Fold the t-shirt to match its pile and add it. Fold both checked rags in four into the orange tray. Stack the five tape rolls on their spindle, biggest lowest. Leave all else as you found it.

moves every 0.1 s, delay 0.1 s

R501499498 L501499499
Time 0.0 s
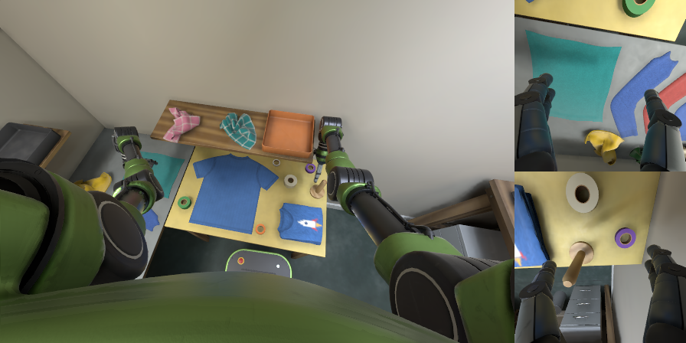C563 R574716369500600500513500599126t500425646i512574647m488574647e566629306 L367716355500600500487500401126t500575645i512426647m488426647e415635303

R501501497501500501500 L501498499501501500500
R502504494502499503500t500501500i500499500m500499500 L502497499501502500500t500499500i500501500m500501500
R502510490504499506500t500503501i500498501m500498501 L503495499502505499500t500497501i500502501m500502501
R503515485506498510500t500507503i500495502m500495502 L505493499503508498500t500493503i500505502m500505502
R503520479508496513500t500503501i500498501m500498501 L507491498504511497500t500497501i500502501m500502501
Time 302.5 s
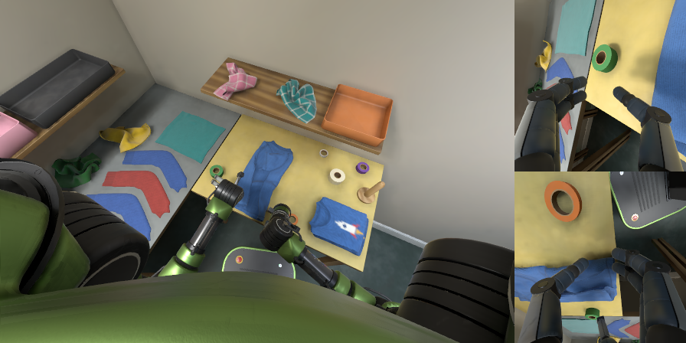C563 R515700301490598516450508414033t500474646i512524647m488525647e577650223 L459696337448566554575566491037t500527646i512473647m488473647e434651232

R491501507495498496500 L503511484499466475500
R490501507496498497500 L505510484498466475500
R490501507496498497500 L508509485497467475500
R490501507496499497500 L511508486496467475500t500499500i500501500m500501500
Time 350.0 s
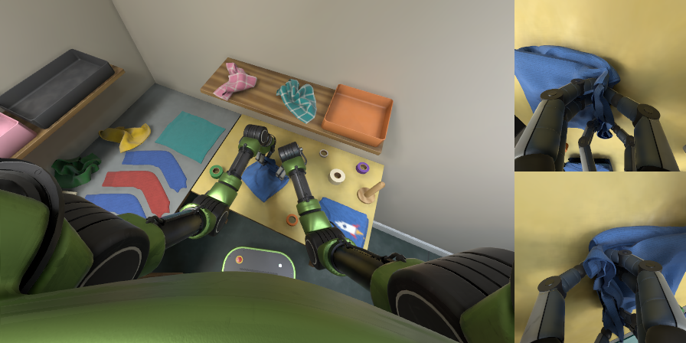C563 R531714354480597490432478430005t500490643i512512645m488512645e550651263 L509707371498599488570510570001t500508641i512489644m488491644e463647286

R498502496i500487495
hold
R498502497
R498502496t500514494
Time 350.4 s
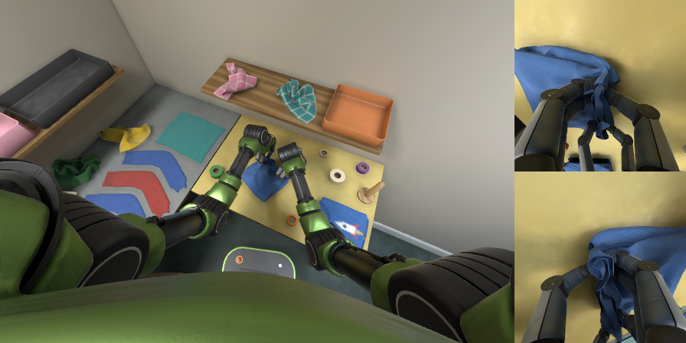C563 R531714354480597490432478430000t500492641i512510644m488509644e550651263 L510707371498599488570510570001t500508641i512489644m488491644e463647286

R498502496
R498502496
Rt500514493m500488495
R499503497i500488496
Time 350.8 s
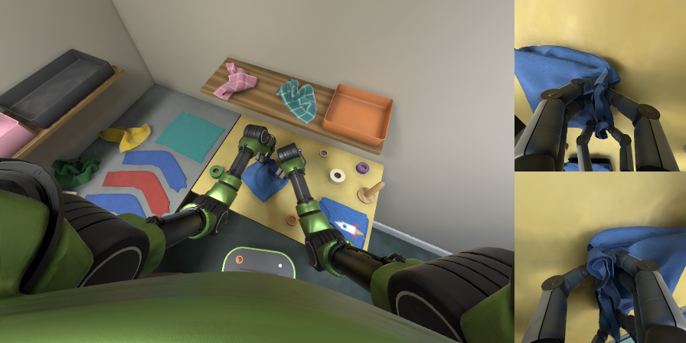C563 R530714353480597490432478430000t500492642i512509644m488509644e550651263 L509707371498599488570510570001t500508641i512489644m488491644e463647286

hold
Rm500487495
Rt500515493
hold
Ri500488495
Rm500487494
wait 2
R499502498
R499500497500500499500
R498497497501500499500 L499498500
R498493496502500498500
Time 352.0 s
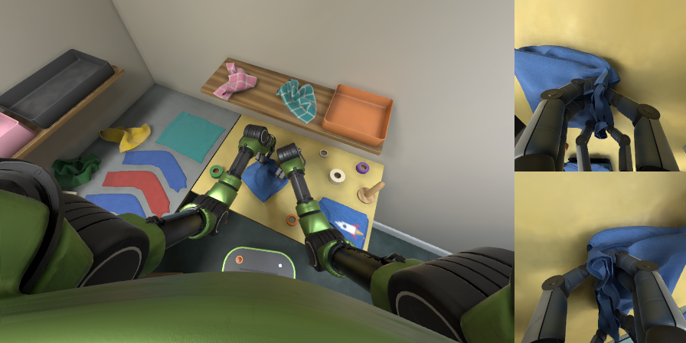C563 R530714353480597490432479430000t500492642i512509644m488509645e550651262 L509707371498599488570510570001t500508641i512489644m488491644e463647286

R497489496503501497500 L500496499
R497485495503501497500i500487495 L500496499
R496482495503501497500 L500494498
R496482495503500498500 L499493498
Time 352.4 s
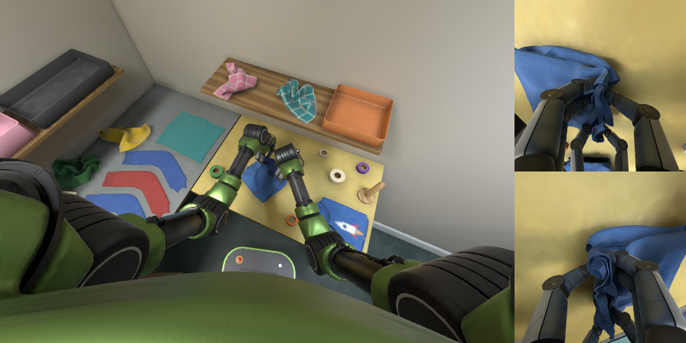C563 R529710352483598493431483430000t500492642i512509645m488509645e550652260 L509706371498599488570510570001t500508641i512489644m488491644e463647286

R496482495503500498500t500516492 L498491497501500499500
R496482495m500486494 L497489497
R496481495502500498500 L496486496
R495482494 L495485495
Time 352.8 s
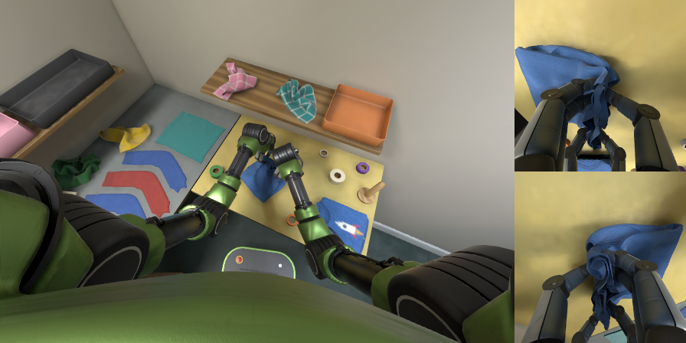C563 R528704350485599496431486429000t500492642i512509645m488509645e550652258 L509703370499599489571509570001t500508641i512489644m488491644e462647285

R495483495501500498500i500487494 L495485495
R496485495501500499500 L496486495
R497488496501500499500 L497488496
R498491497 L498491497
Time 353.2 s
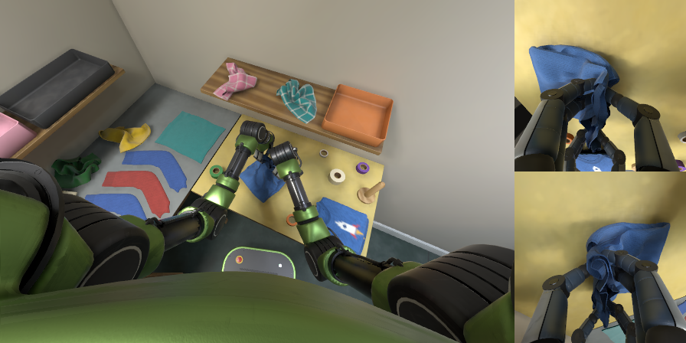C563 R526699349486599497430488429000t500493642i512509645m488509645e549652257 L507698369499599489571509570001t500508641i512489644m488491644e461648283

R499494498 L498494498
hold
hold
L500499499500500499500
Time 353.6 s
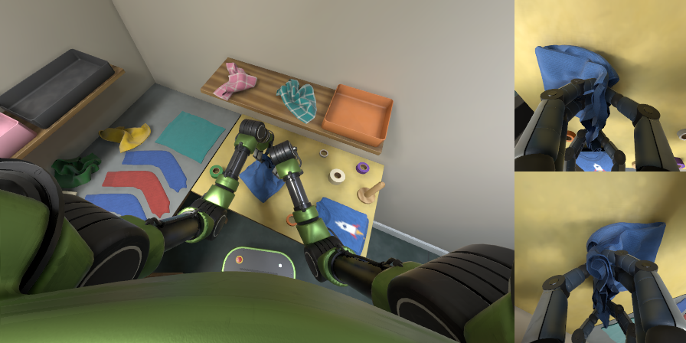C563 R526698349487599497430489429000t500493642i512509645m488509645e549652257 L507697368499599489571509570001t500508641i512489644m488491644e461648283

hold
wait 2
L500500499
R500500499
Re500493499 Le500493501
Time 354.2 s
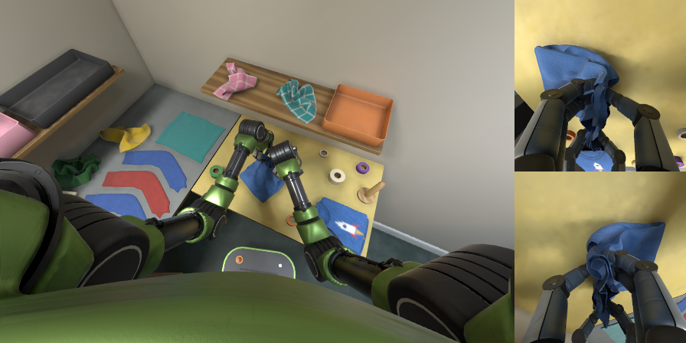C563 R526698349487599497430489429000t500493642i512509645m488509645e549652257 L507697368500599488571508570001t500508641i512489644m488491644e461648283

Re500488499 L500500499e500487500
R500500499e501482498 Le500482500
Re501479498 Le500479500
R500500499501500500500e500477498 Le500476500
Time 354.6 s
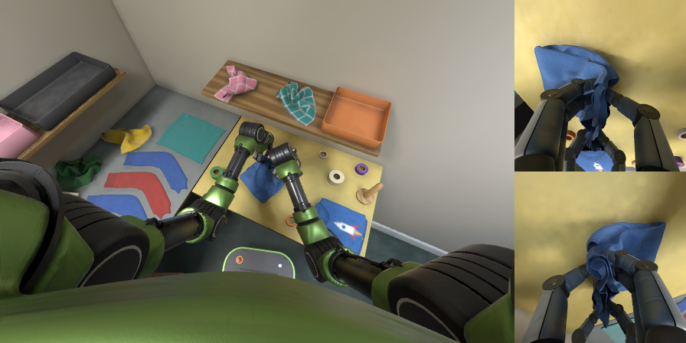C563 R530702346487599497430489430000t500493642i512509645m488509645e552652253 L511701366500599488571509570001t500508641i512489644m488491644e464648280

R500500499e500474499 Le500474501
Re500474500 Le501473501
Re500474501 Le501473502
Re499475502 Le501475502
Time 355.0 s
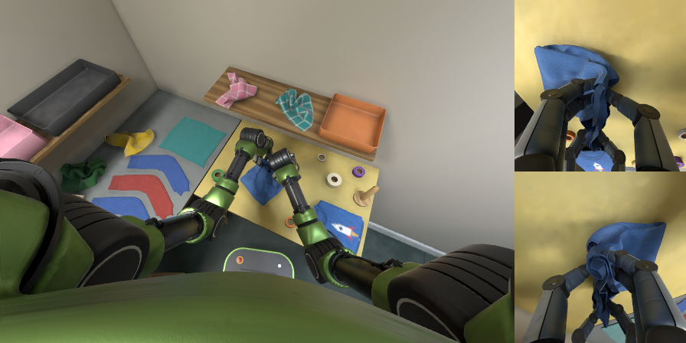C563 R527707347487599498431489429000t500493642i512509645m488509645e551649255 L508706367500599488570509570001t500508641i512489644m488491644e461644282

R500499499e499478502 Le501477503
R500498499e499482502 L500498499e501481502
Re499487502 Le501486502
hold
